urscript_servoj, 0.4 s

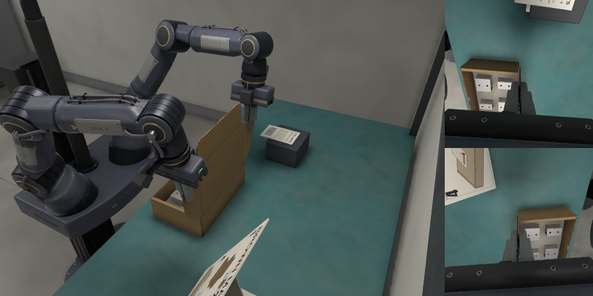R joints -11 36 3 52 -12 94 -77, 561 -159 191, 0 17 -98, -100 0 0, 2. L joints -13 36 -2 52 -9 94 -79, 562 160 190, 1 -17 -98, 100 0 1, 2. Torso joints 454. Base. Camera 919 -594 724, -41 69 -59, 87 49 -4
servoj([-0.1922, 0.6222, 0.0498, 0.9102, -0.2023, 1.6451, -1.3476]) # right
rq_move(250) # right
servoj([-0.2280, 0.6212, -0.0310, 0.9104, -0.1559, 1.6363, -1.3799]) # left
rq_move(250) # left
set_torso([0.454])
set_base([0.000, 0.000, 0.0000])

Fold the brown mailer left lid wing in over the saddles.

servoj([-0.2076, 0.5904, 0.0301, 0.9619, -0.1949, 1.6080, -1.2360]) # right
rq_move(254) # right
servoj([-0.2441, 0.5879, -0.0517, 0.9676, -0.1497, 1.5969, -1.2699]) # left
rq_move(254) # left
